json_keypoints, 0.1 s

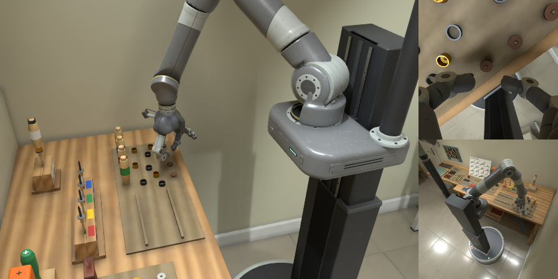R 399 -347 914, 0 0 -100, -72 -69 0, 34, tips 0 -30 158, 30 124 158, 0 27 160, -30 125 157. Base. Camera 631 819 1721, -26 -80 -54, -95 31 1
{"arm": {"points": [399.0, -346.3, 1033.8, 418.5, -328.3, 913.7, 379.4, -365.4, 913.9], "thumb": [0.0, -29.8, 158.1], "index": [30.3, 123.9, 157.8], "middle": [0.0, 27.4, 160.3], "ring": [-30.3, 125.0, 156.7]}, "base": [0.0, 0.0, 0.000]}

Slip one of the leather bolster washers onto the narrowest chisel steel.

{"arm": {"points": [399.3, -345.3, 1027.7, 418.3, -327.7, 907.6, 380.0, -364.2, 907.8], "thumb": [0.0, -29.5, 157.9], "index": [30.3, 125.3, 157.2], "middle": [0.0, 27.0, 160.2], "ring": [-30.3, 124.7, 157.7]}, "base": [0.0, 0.0, -0.001]}
